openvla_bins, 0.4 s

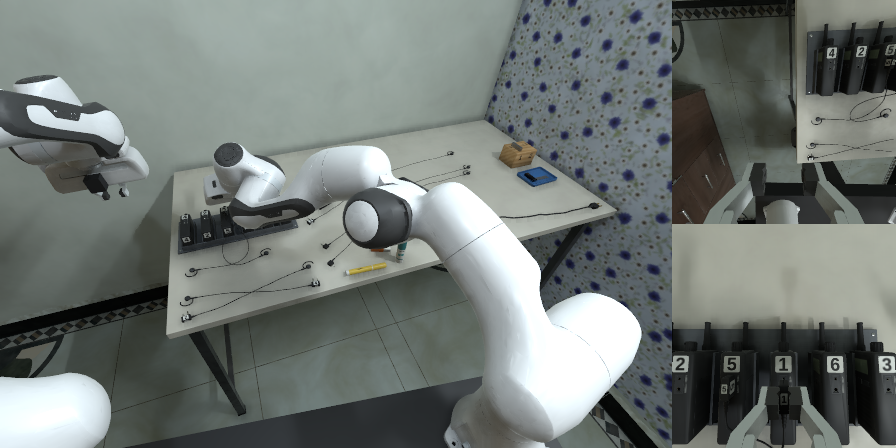R -300 -79 1039, -16 31 94, 95 -22 23, 8. L -556 -76 819, 3 70 71, 96 -22 17, 30. Camera 760, 0 -73 -68

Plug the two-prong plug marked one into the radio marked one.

128 129 128 128 128 128 1 129 128 128 128 128 128 97
